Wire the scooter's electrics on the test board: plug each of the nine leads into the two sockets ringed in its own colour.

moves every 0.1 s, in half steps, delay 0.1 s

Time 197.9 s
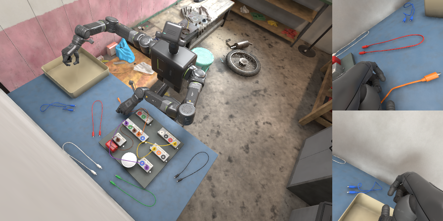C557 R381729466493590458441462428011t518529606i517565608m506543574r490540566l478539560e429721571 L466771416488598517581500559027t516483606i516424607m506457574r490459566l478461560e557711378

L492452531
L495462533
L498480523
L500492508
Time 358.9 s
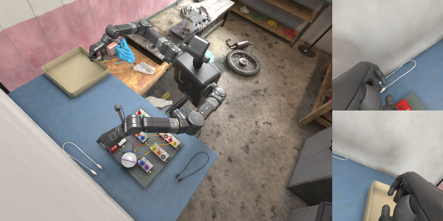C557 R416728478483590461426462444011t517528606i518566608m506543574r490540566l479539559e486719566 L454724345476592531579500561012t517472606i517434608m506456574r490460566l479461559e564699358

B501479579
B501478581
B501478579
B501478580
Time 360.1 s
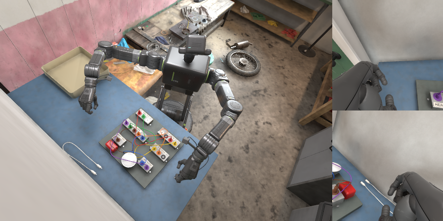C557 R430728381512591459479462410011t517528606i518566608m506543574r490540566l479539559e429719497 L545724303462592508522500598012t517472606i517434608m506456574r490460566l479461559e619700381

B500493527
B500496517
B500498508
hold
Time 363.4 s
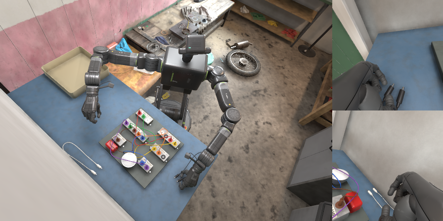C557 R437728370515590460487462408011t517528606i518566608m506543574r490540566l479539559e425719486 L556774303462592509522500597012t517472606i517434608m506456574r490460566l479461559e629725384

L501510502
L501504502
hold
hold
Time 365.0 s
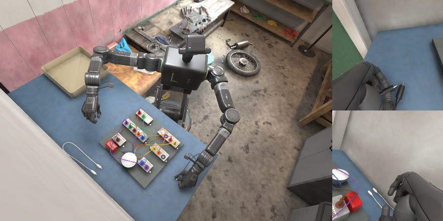C557 R437728370515590460487462408011t517528606i518566608m506543574r490540566l479539559e425719486 L556776303462592509522500597001t518465605i519443607m506456571r490460563l479461557e629727384

Lt501494498m500500497l500500498
Lt501493498m500500497r500500497l500500498
Lt501493497m500500497r500500497l500500498
hold
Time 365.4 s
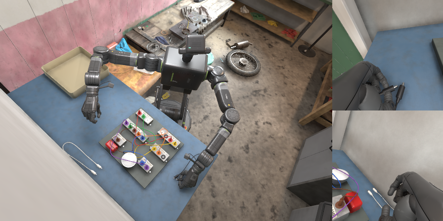C557 R437728370515590460487462408011t517528606i518566608m506543574r490540566l479539559e425719486 L556776303462592509522500597000t518465606i519443607m506456568r490460560l479461555e629726384

Lm500500497r500499498l500499498
L502492501
L503486503
L501474504496502501500m500499498r499499499l500499499
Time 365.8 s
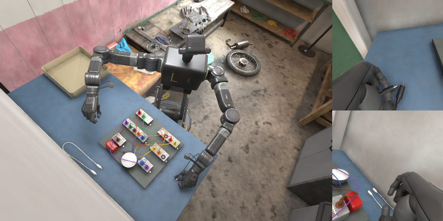C557 R437728370515590460487462408011t517528606i518566608m506543574r490540566l479539559e425719486 L556776303462592509522500597000t518465606i519443608m506456564r491459558l479460552e629726384

L499468504492508500500
L498464507487516499500e511484501
L496464509483522499500r500499499l500499499
L493464512477526500500
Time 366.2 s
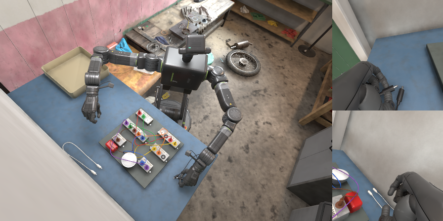C557 R437728370515590460487462408011t517528606i518566608m506543574r490540566l479539559e425719486 L555770303463593506530506595001t518465606i519443608m506455563r490459557l478459551e631724385

L491466513475528501500
L492468515475528499500
L486466518475530499500
L486468518475530501500
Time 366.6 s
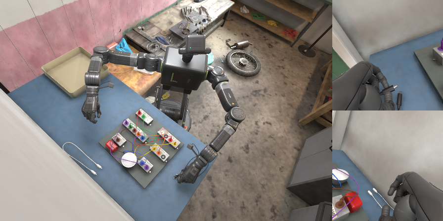C557 R437728370515590460487462408011t517528606i518566608m506543574r490540566l479539559e425719486 L553763306464593496549522585001t518465606i519443608m506455563r490458556l478458551e635723385

L484470519475530501500
L485470521475530501500
L487468520475530499500
L487470520475530499500
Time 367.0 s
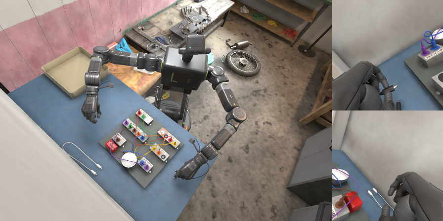C557 R437728370515590460487462408011t517528606i518566608m506543574r490540566l479539559e425719486 L550758309463592489564534569001t518465606i519443608m506455563r490458556l478458551e638725386

L485472521475530499500
L485470521475530499500
L487470520475530501500
L486472518475530501500
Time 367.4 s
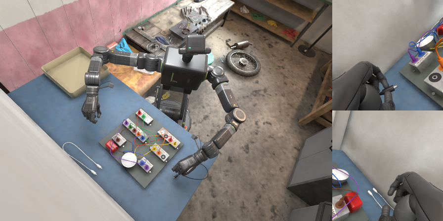C557 R437728370515590460487462408011t517528606i518566608m506543574r490540566l479539559e425719486 L546751313461589479578545543001t518465606i519443608m506455563r490458556l478458551e639728386

L486470518475530499500e489506499
L485472521475530499500e487502497
L485470521475530499500
L485474521475530499500
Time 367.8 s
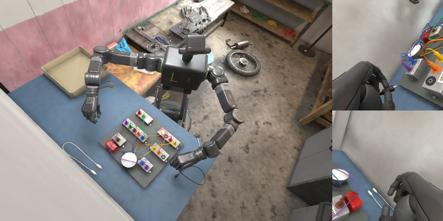C557 R437728370515590460487462408011t517528606i518566608m506543574r490540566l479539559e425719486 L542745316456585472585550516001t518465606i519443608m506455563r490458556l478458551e637730386

L485472521475530501500
L483476521475530501500
L483478521475530499500
L482480524475530499500
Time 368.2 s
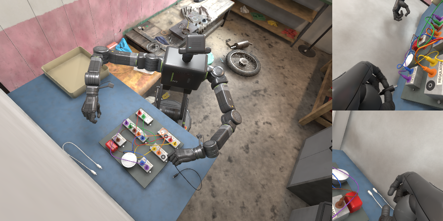C557 R437728370515590460487462408011t517528606i518566608m506543574r490540566l479539559e425719486 L538740320450580467586549488001t518465606i519443608m506455563r490458556l478458551e634732386

L482482524475530499500
L480486524475530499500
L480488524475530499500
L482494524475530499500
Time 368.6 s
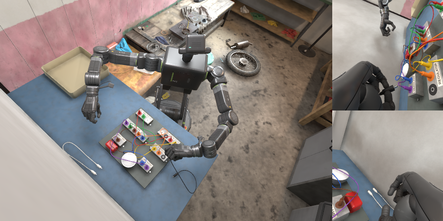C557 R437728370515590460487462408011t517528606i518566608m506543574r490540566l479539559e425719486 L533737324443574465581543460001t518465606i519443608m506455563r490458556l478458551e628732385

L484500523475530499500
L485508521475530501500
L486512518475528501500
L490518515475530499500e474496497
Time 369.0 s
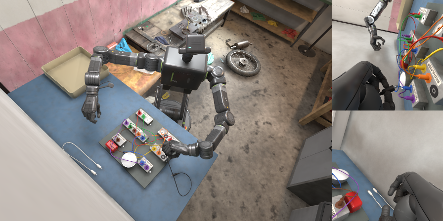C557 R437728370515590460487462408011t517528606i518566608m506543574r490540566l479539559e425719486 L529737328437569464572535439001t518465606i519443608m506455563r490458556l478458551e623733384

L493522512475530499500e472494497
L496528507475528499500
L498528507475528499500
L501530504479526498500
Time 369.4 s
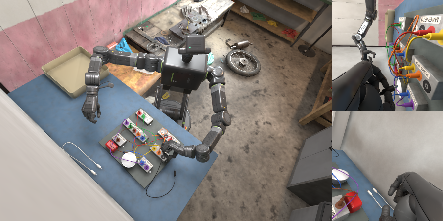C557 R437728370515590460487462408011t517528606i518566608m506543574r490540566l479539559e425719486 L526742331430563467556521420001t518465606i519443608m506455563r490458556l478458551e617733384

L502526501483522499500
L502522501487516499500
L502514501492508500500
L502508501496504499500
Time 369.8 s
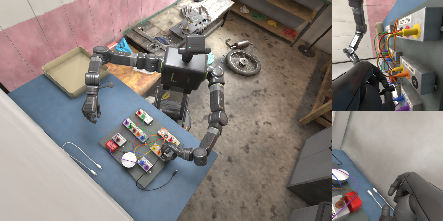C557 R437728370515590460487462408011t517528606i518566608m506543574r490540566l479539559e425719486 L526748331425559470543509410001t518465606i519443608m506455563r490458556l478458551e612732384

hold
hold
hold
hold
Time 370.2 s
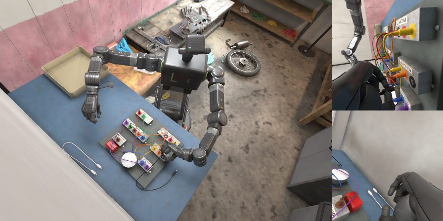C557 R437728370515590460487462408011t517528606i518566608m506543574r490540566l479539559e425719486 L526749331425559471541507409001t518465606i519443608m506455563r490458556l478458551e611732384

hold
L505514503
L507530502
L506532500
L504522501
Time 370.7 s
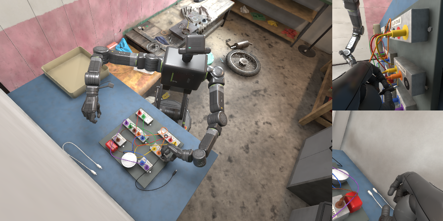C557 R437728370515590460487462408011t517528606i518566608m506543574r490540566l479539559e425719486 L527753331425559471541507409001t518465606i519443608m506455563r490458556l478458551e612734385

L503516503
L503510503
L503506503
L503504503
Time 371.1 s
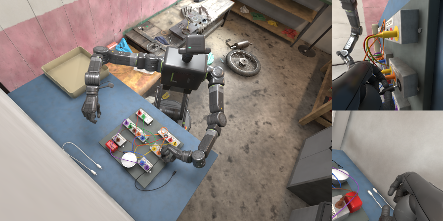C557 R437728370515590460487462408011t517528606i518566608m506543574r490540566l479539559e425719486 L527757331425559471541507409001t518465606i519443608m506455563r490458556l478458551e612737385

L507502504
L510500506
L514500504
L514500504
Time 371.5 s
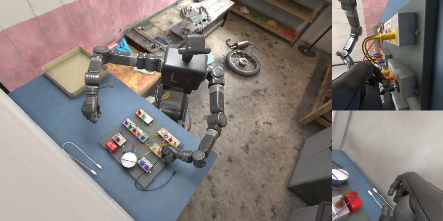C557 R437728370515590460487462408011t517528606i518566608m506543574r490540566l479539559e425719486 L528758331425559471541507409001t517465606i518443608m506455563r490458556l478458551e613738385

hold
L502500501
hold
hold
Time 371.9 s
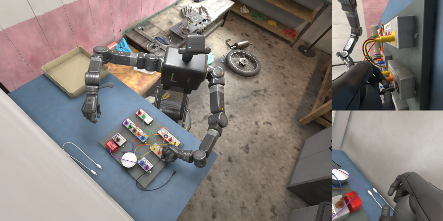C557 R437728370515590460487462408011t517528606i518566608m506543574r490540566l479539559e425719486 L529758332425559471541507409001t517465606i518443608m506455563r490458556l478458551e614739385

hold
L502500501
Lt502486493i503514491m500500501r500499501l501501501
L500502500t503477486i505522484m500500502
L500506500t504474482i506525480m500500501
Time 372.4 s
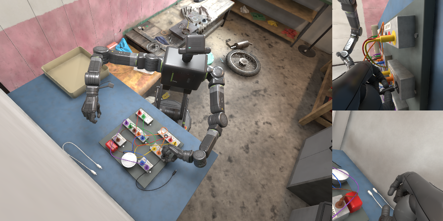C557 R437728370515590460487462408011t517528606i518566608m506543574r490540566l479539559e425719486 L529758332425559471541507409001t517465606i518443608m506455563r490458556l478458551e614738385

L502510501t505474481r500500499
L507514502t505474481i506526478m500500499l500499499
L509520502500500500500
L507526502r499499499
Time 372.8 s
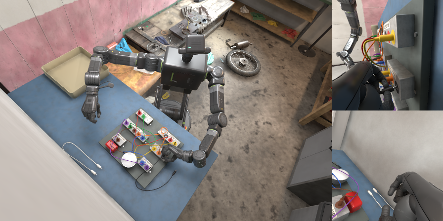C557 R437728370515590460487462408011t517528606i518566608m506543574r490540566l479539559e425719485 L528758331424558470541507409000t516463606i518443609m506455564r490458557l479459551e614739385

L507526502
L506524500
L506528500
L504530501e502506501
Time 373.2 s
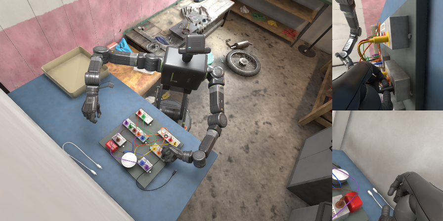C557 R437728370515590460487462408011t517528606i518566608m506543574r490540566l479539559e425719485 L529760332424558470541507409000t515463605i518442609m506455563r490457556l478458551e614740386

hold
L504524501
L504514501
L504506501
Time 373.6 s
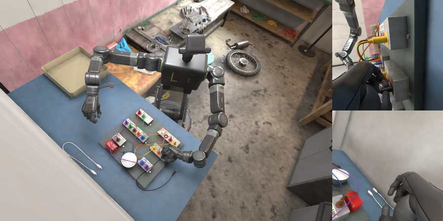C557 R437728370515590460487462408011t517528606i518566608m506543574r490540566l479539559e425719485 L529761332424558470541507409000t513462605i518442609m506455563r489457556l478458551e615740385

L504498501
L504494501
L504494501
hold
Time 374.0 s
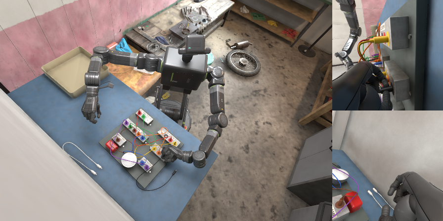C557 R437729370515591460487462408011t517528606i518566608m506543574r490540566l479539559e425719485 L529761332425559471541507409000t514462605i519442609m506455563r489457556l478458551e615740385

hold
hold
R521498492 Lt503486492i503516491
R542502480502498499500 Lt499500500i500501500
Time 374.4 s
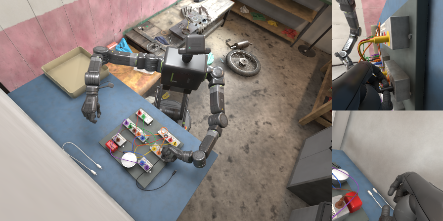C557 R437728370515590460486462408011t517528606i518566608m506543574r490540566l479539559e425719486 L529761332425559471541507409000t515463605i519442609m506455563r489457556l478458551e615740385

R571504466506494498500 Lt500501500i500499500
R589506454508490498500 L506494500t500502500i500498500
R600506447510488497500 L514482504502496501500t500502499i500498499
R600508447510490497500 L524466510505490503500t500503500i500498499
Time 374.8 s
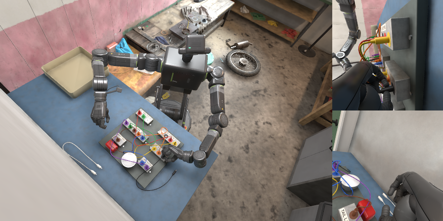C557 R452730362519592465491466406011t517528606i518566608m506543574r490540566l479539559e425717477 L530760332425559470541507409002t514464606i518440610m506455563r489457556l478458551e616739385

R600506449507490496500e515474419 L528448513512482505500t501507501i499494499m500501504r500502504l500502503
R599506452507490496500e520474422 L527434515519474507500t502506501i499495499m500502507r500501503l500501503
R597504452507490496500e526478416 L518428514521470509500m500502508r500502507l501502506
R596508450510488497500e532480414 L515430508521470509500t502502500i500500499m500500506r500500504l500501504
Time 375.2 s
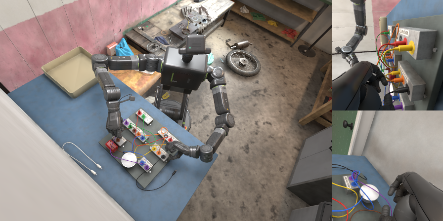C557 R474732352523593473497473404011t517528606i518566608m506543574r490540566l479539559e429711460 L535748334428559465554518418010t516470606i517435608m506457568r490458559l478459553e627741386

R598506448507488496500 L520438505521470509500m500499504r500500504l500500503
R598506450507490496500 L532450504519470509500m500499503r500500502l500500502
R598508450507490496500 L549466505519470509500r500500502
R598506450508490498500e556486418 L564478505521470509500e575504523
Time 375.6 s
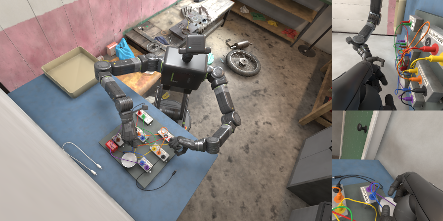C557 R494734341528594481505479402011t517528606i518566608m506543574r490540566l479539559e437708442 L540737334432561458569533436011t517471606i517435608m506456573r490459564l478460557e637739388

R600506449508490498500e564486418 L574486504521468509500r500500502l501500501e583502529
R600504449507490496500e569492421 L576492506521470509500e580502534
R596506450509490495500e575500425 L576492506521470509500r500501501
R596508450509488495500e583500427 L576492506521470509500l500501501
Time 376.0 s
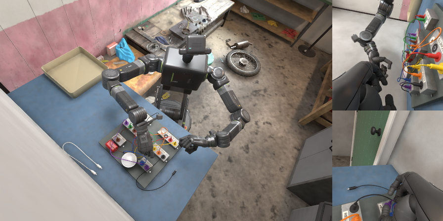C557 R516735330531594490512485402011t517528606i518566608m506543574r490540566l479539559e450706425 L556735335439563453579546459011t517471606i517435608m506456574r490459565l479460559e654740394

R596508450507488496500e589506432 L574492504519470509500
R596510450507490496500 L574494504521470509500
R590520452508490498500 L574494504521470507500
R581534457507488496500 L574492504521468507500l501500500
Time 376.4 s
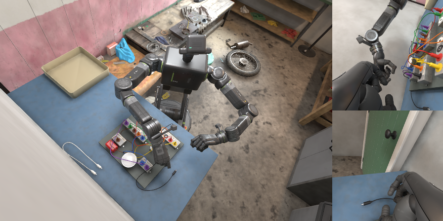C557 R536738320534594499520492402011t517528606i518566608m506543574r490540566l479539559e469707411 L572734336446567450582555485011t517471606i517435608m506456574r490460566l478461559e669738404

R554566470509488495500 L574490504521468507500
R523590485509490495500 L574490504521470509500
R503592495507492496500 L572490505521470509500
R498574501503494497500e512540492 L570492505521470507500
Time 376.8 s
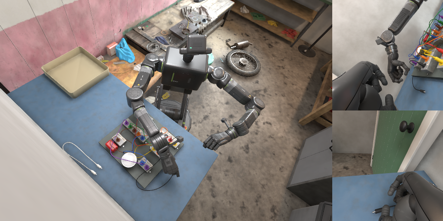C557 R547753315536593509528499404011t517528606i518566608m506543574r490540566l479539559e485716403 L589733336453572449579560513011t517471606i517435608m506456574r490460566l479461559e681733415

R499552502502496499500 L574490504521468507500
R497530503502498499500 L574492504521470507500
R497516503 L576490504521468509500
L573492502521468509500
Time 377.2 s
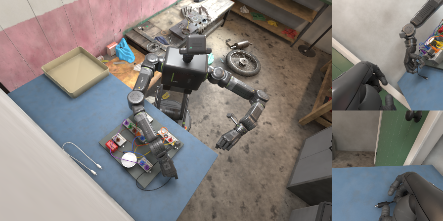C557 R547764315537592512531500405011t517528606i518566608m506543574r490540566l479539559e486722402 L605731337460577450569561539011t517471606i517435608m506456574r490460566l479461559e689728426

L571492503521470507500
R499496502 L572492505521470507500
L574490504521468507500
L573490502521468507500
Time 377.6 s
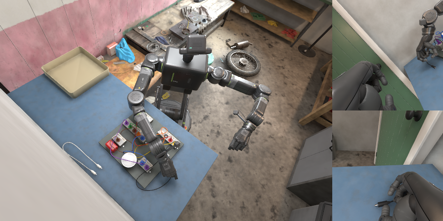C557 R547764315537592512531500405011t517528606i518566608m506543574r490540566l479539559e486723402 L621730338466582454554557562011t517471606i517435608m506456574r490460566l479461559e693725435

L575490502521470509500
L573490502519470509500
L573490502521468507500
L571492503521470507500
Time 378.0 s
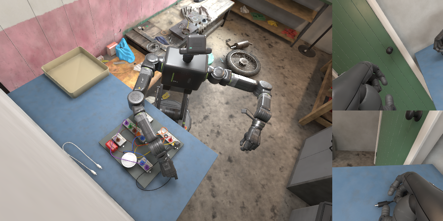C557 R547764315537592512531500405011t517528606i518566608m506543574r490540566l479539559e486723402 L636729338470586459536550578011t517471606i517435608m506456574r490460566l479461559e696722442

L565492503518474505500
L555494503514478504500
L540494503509484504500
L530494502507490502500
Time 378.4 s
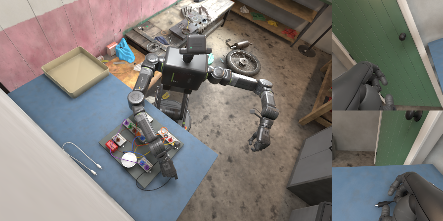C557 R547764315537592512531500405011t517528606i518566608m506543574r490540566l479539559e486723402 L651728339473590465516540590011t517471606i517435608m506456574r490460566l479461559e697721445

L515496502
hold
hold
L497496503
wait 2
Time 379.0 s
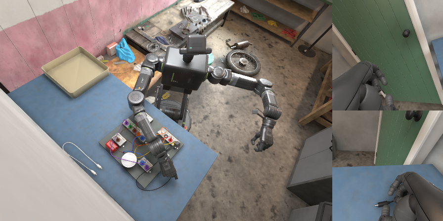C557 R547764315537592512531500405011t517528606i518566608m506543574r490540566l479539559e486723402 L654728339474591467513538592011t517471606i517435608m506456574r490460566l479461559e697721446

R497496503 L497496503
R495496504 L495496504
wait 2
R499498502
hold
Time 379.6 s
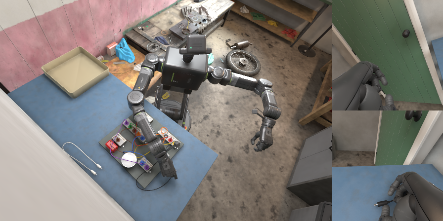C557 R546764315537592512531500405011t517528606i518566608m506543574r490540566l479539559e486723402 L654728339474591467513538592011t517471606i517435608m506456574r490460566l479461559e697721446

R503506497500498500500
R511522489
R515536487498498499500
R509540493498498499500
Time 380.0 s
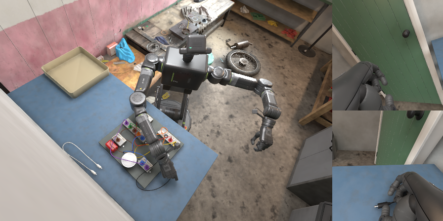C557 R547766313537592513532500405011t517528606i518566608m506543574r490540566l479539559e489724402 L654728339474591467513538592011t517471606i517435608m506456574r490460566l479461559e697721446

R500536500
R497530503
R499522502
R499516502
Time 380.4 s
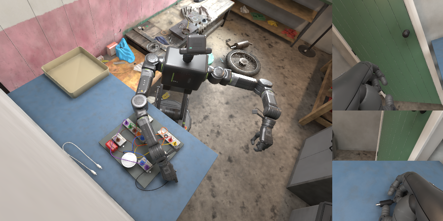C557 R548775312537592512532499405011t517528606i518566608m506543574r490540566l479539559e492729401 L654728339474591467513538592011t517471606i517435608m506456574r490460566l479461559e697721446

R501508502
hold
R499500504
hold
